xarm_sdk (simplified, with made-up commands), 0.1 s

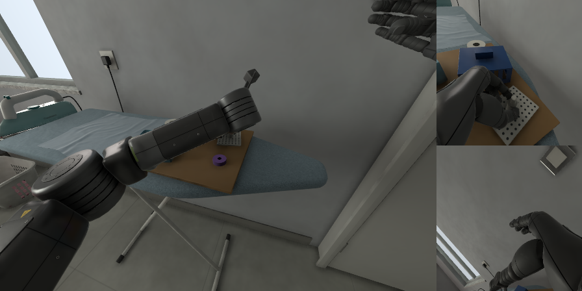R 555 -214 1202, 31 94 11, 88 -33 35, 96, tips 15 -12 123, 21 106 124, 4 106 125, -13 107 122, -28 104 102. L 725 12 921, 58 -33 -74, -50 -87 0, 6, tips 15 -31 124, 15 -62 125, 6 -44 73, -10 -40 65, -21 -39 59. Camera 252 6 1176, 83 8 -55, 8 -100 -3
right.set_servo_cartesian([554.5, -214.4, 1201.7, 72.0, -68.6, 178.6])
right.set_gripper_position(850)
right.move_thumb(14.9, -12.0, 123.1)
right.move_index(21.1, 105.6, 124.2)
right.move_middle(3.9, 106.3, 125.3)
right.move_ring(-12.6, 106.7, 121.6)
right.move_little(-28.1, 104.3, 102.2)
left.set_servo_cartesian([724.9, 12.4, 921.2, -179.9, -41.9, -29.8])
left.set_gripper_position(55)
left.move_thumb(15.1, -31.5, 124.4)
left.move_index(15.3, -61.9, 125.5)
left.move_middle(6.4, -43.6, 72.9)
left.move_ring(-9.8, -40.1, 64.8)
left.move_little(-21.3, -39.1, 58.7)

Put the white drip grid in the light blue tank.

right.set_servo_cartesian([554.6, -214.2, 1201.7, 72.1, -68.6, 178.4])
left.set_servo_cartesian([725.0, 12.3, 927.4, -179.9, -41.9, -29.8])
left.set_gripper_position(0)
left.move_thumb(16.3, -43.2, 121.1)
left.move_index(17.1, -51.6, 122.3)
left.move_middle(6.4, -43.5, 70.0)
left.move_ring(-9.8, -40.0, 61.9)
left.move_little(-20.5, -40.1, 56.3)
